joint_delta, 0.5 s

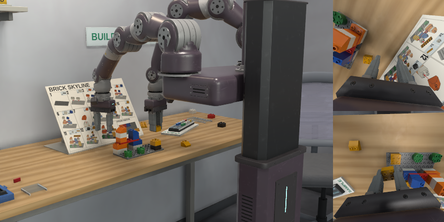R joints -20 49 32 81 -2 17 11, 440 -56 873, 1 0 -100, -17 98 -1, 31. L joints -10 78 14 38 0 50 -58, 597 99 868, 0 0 -100, 92 38 0, 46. Torso joints 825. Base. Camera -775 1046 1261, 71 -68 -19, -69 -72 -1

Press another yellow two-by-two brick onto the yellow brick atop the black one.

R456514518502523466628490 L500499501500500499500500 B500500500
